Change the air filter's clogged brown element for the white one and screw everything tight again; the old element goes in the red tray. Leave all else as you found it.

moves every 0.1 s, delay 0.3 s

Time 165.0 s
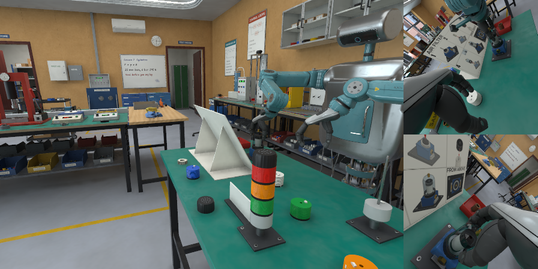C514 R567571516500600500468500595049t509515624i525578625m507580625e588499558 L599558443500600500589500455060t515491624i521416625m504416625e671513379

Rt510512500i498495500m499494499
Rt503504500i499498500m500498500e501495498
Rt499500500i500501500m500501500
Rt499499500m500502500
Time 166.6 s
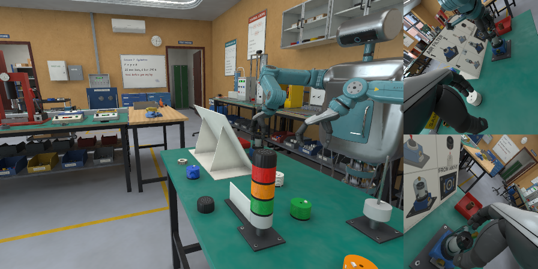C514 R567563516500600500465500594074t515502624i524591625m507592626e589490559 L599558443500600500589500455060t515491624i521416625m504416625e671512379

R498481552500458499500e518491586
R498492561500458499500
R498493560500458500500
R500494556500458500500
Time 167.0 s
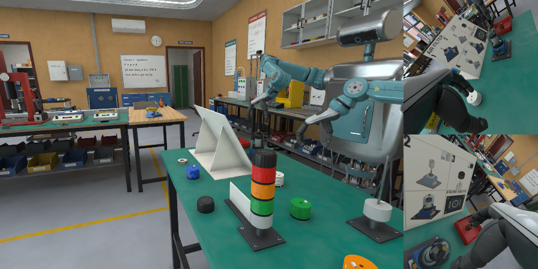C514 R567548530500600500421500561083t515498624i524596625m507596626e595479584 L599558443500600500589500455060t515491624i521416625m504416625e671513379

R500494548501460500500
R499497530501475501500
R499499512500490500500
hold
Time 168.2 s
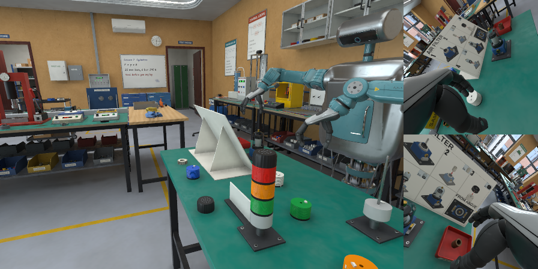C514 R568545556500600500400500497083t515497624i524596625m507596626e622494625 L599558443500600500589500455060t515491624i521416625m504416625e671513379

hold
hold
hold
hold
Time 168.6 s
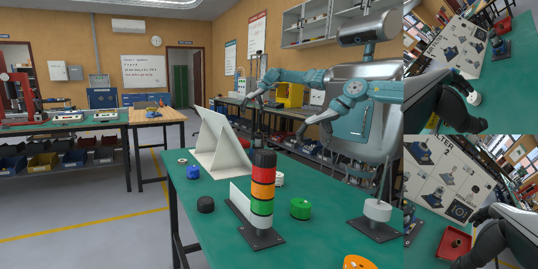C514 R568545556500600500400500497083t515497624i524596625m507596626e622494625 L599558443500600500589500455060t515491624i521416625m504416625e671513379

done
